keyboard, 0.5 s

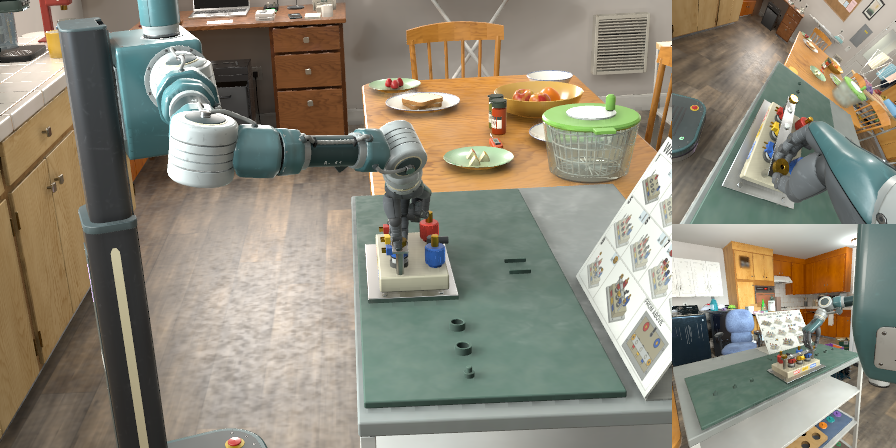R 77 629 1523, -1 100 -1, 15 1 99, 15, tips 14 30 124, 24 59 125, 7 62 125, -10 43 56, -22 42 51. Base. Camera 1548, -2 36 93, 100 5 0

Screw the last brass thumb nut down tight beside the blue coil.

> w1 e45 x15
